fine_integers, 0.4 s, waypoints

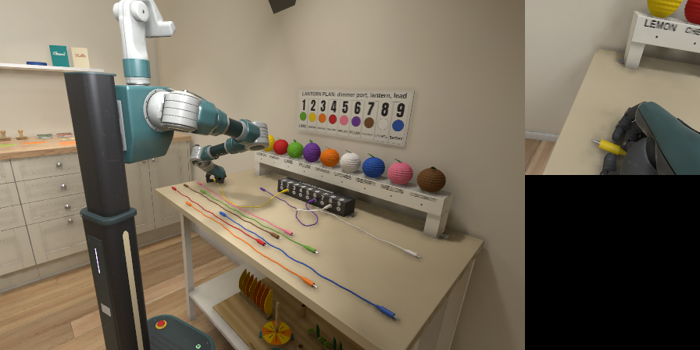R 525 99 -4, 25 38 -89, 83 -55 0, 9, tips 18 30 106, 18 64 108, 6 43 74, -10 40 66, -22 39 60. Base. Camera -526 -763 442, 84 47 -29, 49 -87 2
52514,9910,-364,-25179,-13521,-6045,924,1755,2962,10615,1785,6427,10782,625,4344,7392,-977,4015,6590,-2153,3931,5967,0,0,0

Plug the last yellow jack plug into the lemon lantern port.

52472,9903,-580,-25106,-13641,-6027,300,1789,3472,10598,1801,5923,10760,644,4354,7426,-983,4042,6604,-2123,3934,5929,-31,-32,-4
